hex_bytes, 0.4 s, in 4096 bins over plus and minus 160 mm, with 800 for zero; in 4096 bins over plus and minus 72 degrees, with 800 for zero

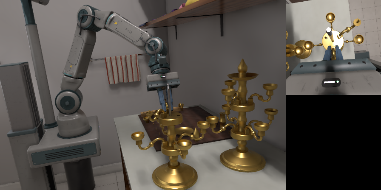R 62 233 746, 7 89 -45, -99 0 -16, 13. Base. Camera 479, -2 23 97, 100 10 0

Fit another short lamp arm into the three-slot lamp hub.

800800800800800800B56800800800
